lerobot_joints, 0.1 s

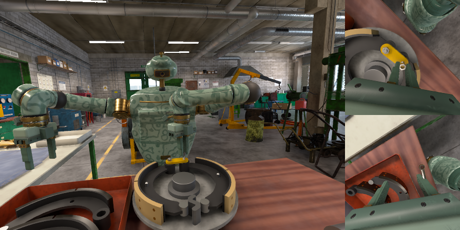R joints 139 66 -120 97 -113 111 -91, 510 -413 153, -1 -1 -100, -99 14 0, 74. L joints 118 28 -95 117 -112 105 90, 431 76 124, 0 1 -100, -57 82 1, 16. Torso joints 203. Base. Camera 1040 13 358, -99 4 -14, 5 100 -4
{"right_j1.pos": 139.2, "right_j2.pos": 66.3, "right_j3.pos": -120.1, "right_j4.pos": 96.8, "right_j5.pos": -112.9, "right_j6.pos": 110.9, "right_j7.pos": -90.8, "right_grip.pos": 68, "left_j1.pos": 118.4, "left_j2.pos": 27.7, "left_j3.pos": -94.9, "left_j4.pos": 117.0, "left_j5.pos": -111.6, "left_j6.pos": 104.6, "left_j7.pos": 90.0, "left_grip.pos": 14, "t1.pos": 203.2, "forward.pos": 0.0, "left.pos": 0.0, "turn_left.pos": 0.0}

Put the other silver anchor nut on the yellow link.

{"right_j1.pos": 139.3, "right_j2.pos": 66.3, "right_j3.pos": -120.1, "right_j4.pos": 96.9, "right_j5.pos": -112.9, "right_j6.pos": 110.9, "right_j7.pos": -90.8, "right_grip.pos": 68, "left_j1.pos": 117.8, "left_j2.pos": 27.9, "left_j3.pos": -95.0, "left_j4.pos": 117.2, "left_j5.pos": -112.0, "left_j6.pos": 104.1, "left_j7.pos": 90.7, "left_grip.pos": 0, "t1.pos": 203.2, "forward.pos": 0.0, "left.pos": 0.1, "turn_left.pos": 0.0}
